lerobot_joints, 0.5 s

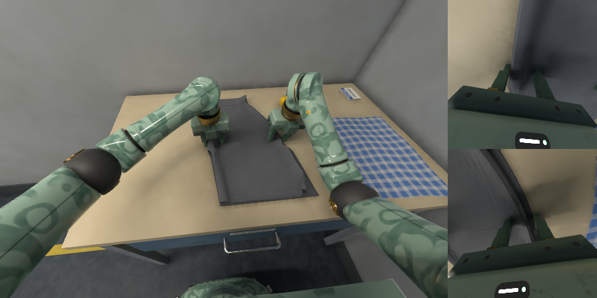R joints 49 15 -14 91 139 156 131, 569 -238 815, 10 6 -99, 0 -100 -6, 47. L joints 74 2 -62 69 91 -118 96, 572 -12 815, 8 -7 -99, 0 -100 7, 48. Torso joints 239. Base. Head -6 52. Camera 183 -7 1267, 62 -6 -78, -10 -100 0
{"right_j1.pos": 48.7, "right_j2.pos": 14.8, "right_j3.pos": -14.4, "right_j4.pos": 90.7, "right_j5.pos": 139.3, "right_j6.pos": 156.1, "right_j7.pos": 130.6, "right_grip.pos": 43, "left_j1.pos": 73.7, "left_j2.pos": 2.0, "left_j3.pos": -61.7, "left_j4.pos": 69.2, "left_j5.pos": 91.3, "left_j6.pos": -118.0, "left_j7.pos": 95.9, "left_grip.pos": 44, "t1.pos": 239.5, "forward.pos": 0.0, "left.pos": 0.0, "turn_left.pos": 0.0, "pan.pos": -5.7, "tilt.pos": 51.7}

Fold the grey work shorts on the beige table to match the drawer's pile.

{"right_j1.pos": 48.6, "right_j2.pos": 13.9, "right_j3.pos": -14.7, "right_j4.pos": 90.4, "right_j5.pos": 138.5, "right_j6.pos": 155.7, "right_j7.pos": 131.0, "right_grip.pos": 32, "left_j1.pos": 73.6, "left_j2.pos": 0.9, "left_j3.pos": -61.9, "left_j4.pos": 68.2, "left_j5.pos": 90.2, "left_j6.pos": -117.2, "left_j7.pos": 95.6, "left_grip.pos": 33, "t1.pos": 239.0, "forward.pos": 0.1, "left.pos": 0.0, "turn_left.pos": 0.0, "pan.pos": -5.7, "tilt.pos": 51.7}
